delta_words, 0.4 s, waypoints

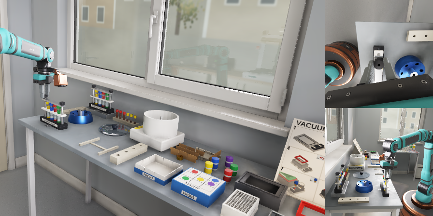R -621 381 1441, 0 100 1, 38 -1 92, 25. Camera 533, 3 26 97, 99 -10 0

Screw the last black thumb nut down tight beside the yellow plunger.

R right 1 down 2 cw 46 close 24
